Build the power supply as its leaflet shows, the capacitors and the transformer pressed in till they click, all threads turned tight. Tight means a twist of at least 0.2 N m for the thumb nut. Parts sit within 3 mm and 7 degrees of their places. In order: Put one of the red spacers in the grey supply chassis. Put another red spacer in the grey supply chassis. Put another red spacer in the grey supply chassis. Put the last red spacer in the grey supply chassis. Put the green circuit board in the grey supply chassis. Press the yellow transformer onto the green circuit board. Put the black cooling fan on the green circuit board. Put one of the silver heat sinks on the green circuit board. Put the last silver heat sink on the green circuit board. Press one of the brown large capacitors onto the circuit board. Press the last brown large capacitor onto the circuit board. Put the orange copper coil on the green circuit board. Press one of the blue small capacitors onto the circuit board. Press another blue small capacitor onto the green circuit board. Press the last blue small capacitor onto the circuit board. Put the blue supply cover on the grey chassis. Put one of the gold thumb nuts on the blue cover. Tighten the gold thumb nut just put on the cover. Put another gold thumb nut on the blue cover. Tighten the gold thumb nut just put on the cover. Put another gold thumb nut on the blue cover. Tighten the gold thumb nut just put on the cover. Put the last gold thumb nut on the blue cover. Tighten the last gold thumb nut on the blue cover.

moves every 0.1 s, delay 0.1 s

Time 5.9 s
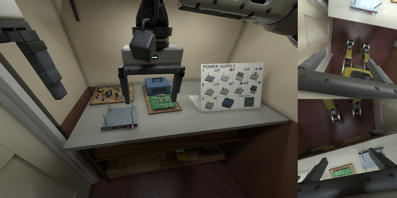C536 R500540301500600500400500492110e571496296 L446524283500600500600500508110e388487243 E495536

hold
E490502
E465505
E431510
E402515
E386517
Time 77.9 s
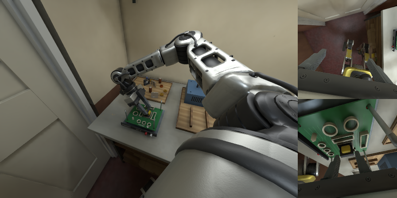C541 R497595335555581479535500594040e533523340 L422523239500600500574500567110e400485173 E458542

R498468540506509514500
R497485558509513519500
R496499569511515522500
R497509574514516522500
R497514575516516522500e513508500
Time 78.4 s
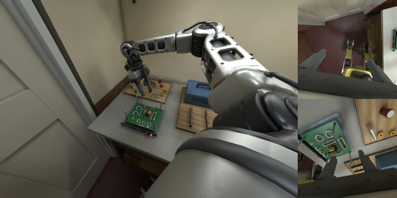C541 R496582358528594483551501586058e546518340 L422523239500600500574500567110e400485173 E458542

R496516575517516521500e507508500
R497517576519516520500
R498517575520516518500
R498515570519515516500
R498511553515511512500
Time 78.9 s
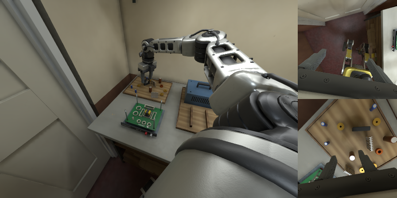C541 R495589398490599511574500567058e549524340 L422523239500600500574500567110e400485173 E458542

R498507534510507507500
R499504517506504504500
hold
hold
hold
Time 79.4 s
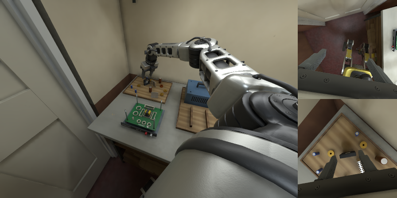C541 R494592414480594528582500557058e546528341 L422523239500600500574500567110e400485173 E458542

hold
hold
R499506500500501500500
R499513501500502500500
R499519501
R500521501
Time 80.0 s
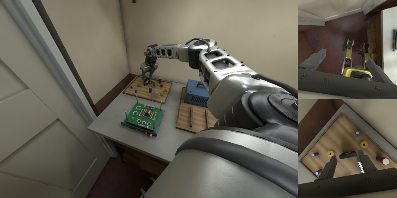C541 R494595414481594528583500556058e545529341 L422523239500600500574500567110e400485173 E458542

R500515500
R500508500
hold
hold
R499500500500500500487
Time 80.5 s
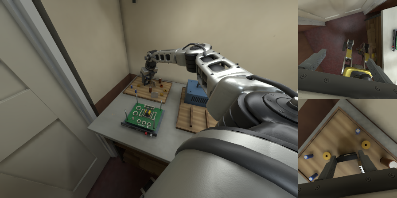C541 R494602415481594528583500556058e544532341 L422523239500600500574500567110e400485173 E458542

hold
R500500500
hold
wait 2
R500497500
R500491500
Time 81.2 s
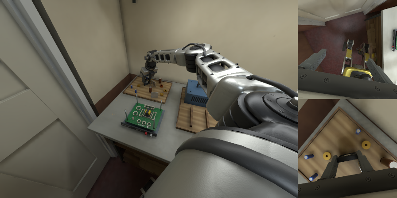C541 R494602415481594529583500556049e544532341 L422523239500600500574500567110e400485173 E458542

R500475500
R500460499
R501450494500502500500
R502450486500506500500
R502464471500512500500
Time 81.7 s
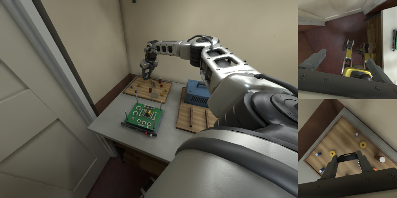C541 R494586414481594529584500555049e547526340 L422523239500600500574500567110e400485173 E458542

R503481457499518500500e531483491
R505491447499522500500e531488490
R506496438499525500500e528493490
R506499431499528499500e523496491
R506501428499530499500e514497494
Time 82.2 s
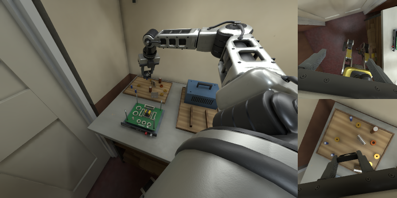C541 R496575390491594534597501524049e563518335 L422523239500600500574500567110e400485173 E458542

R506501429499530500500e505497497
R506501432499528500500e499495499
R505501442499523499500
R504501459499516499500
R502501476499510500500
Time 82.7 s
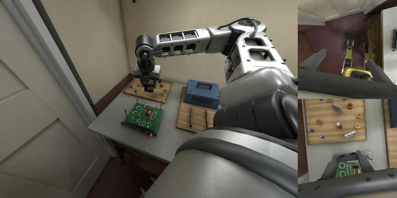C541 R499574355508594534597501474049e566515334 L422523239500600500574500567110e400485173 E458542

R501502489499505500500
hold
hold
hold
R500505500
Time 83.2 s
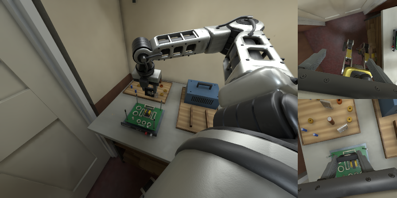C541 R500575348512594532594500465049e565515334 L422523239500600500574500567110e400485173 E458542

R500512500
R500521500
R500528500
R500535500
R499537500
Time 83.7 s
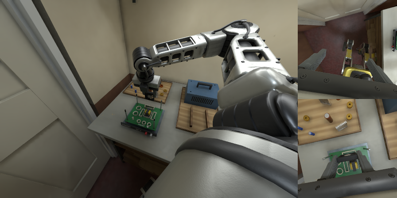C541 R500583348512594532594500465049e564518335 L422523239500600500574500567110e400485173 E458542

R500528500e493505503
R500517499
R500510499
R500509500
R500506501
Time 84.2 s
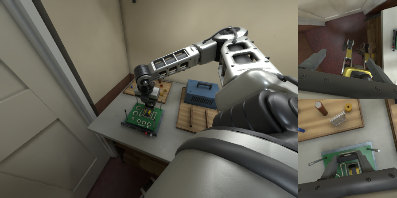C541 R500596348512594532594500466049e561521337 L422523239500600500574500567110e400485173 E458542

R500503500
R500501500
hold
hold
R500500500500500500510
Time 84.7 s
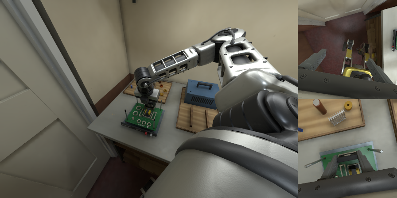C541 R500598348512594532594500466049e561521337 L422523239500600500574500567110e400485173 E458542

R500500500500500500505
hold
hold
R500499500
R500496500
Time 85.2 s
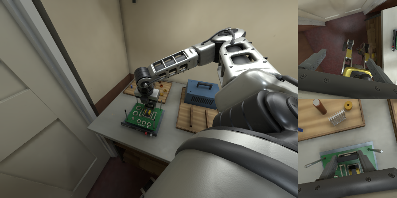C541 R500598348512594532594500466054e561521337 L422523239500600500574500567110e400485173 E458542

R500489500
R500473501500499500500
R500460507499496500464
R503464528497486500500
R505479551496475501500
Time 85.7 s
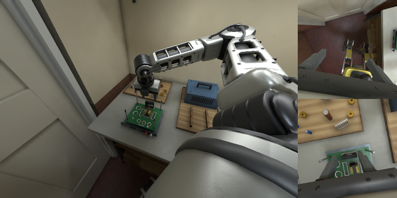C541 R500585351510594532596500471054e564519335 L422523239500600500574500567110e400485173 E458542

R508496564495467501500
R508507568495464500500e506505498
R508514566495465499500e490501505
R508517563496467499500
R507517555497471499500
